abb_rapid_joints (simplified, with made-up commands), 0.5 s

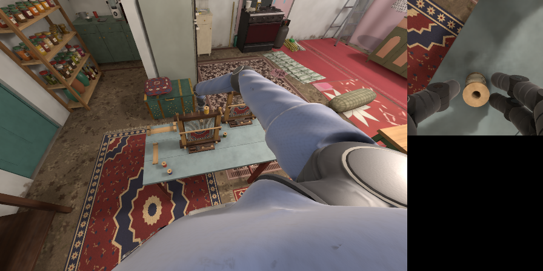R joints 76 23 -123 47 -52 15 -76, 934 -362 40, 0 0 -100, -95 -31 0, 39, tips 0 -32 177, 15 30 178, -15 30 178. Torso joints 908. Base. Head -23 53. Camera 128 -36 994, 54 -23 -81, -40 -92 0
MoveAbsJ [75.9,23.4,-123.1,46.5,-51.9,14.6,-75.7], v10, fine, tool0;
g_MoveTo 39.3;
Set_thumb [0.0,-31.7,176.7];
Set_index [15.2,30.1,178.3];
Set_middle [-15.2,30.1,178.4];
Set_torso [908.1];
Set_base [0.0,0.0,0.0];
Set_head [-23.3,53.5];

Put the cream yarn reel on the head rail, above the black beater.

MoveAbsJ [75.4,23.1,-123.1,45.9,-51.4,14.4,-75.7], v20, fine, tool0;
g_MoveTo 37.6;
Set_thumb [0.0,-29.7,176.7];
Set_index [15.2,27.7,178.3];
Set_middle [-15.2,27.6,178.4];
Set_base [-0.1,-0.1,0.0];
Set_head [-23.2,53.5];
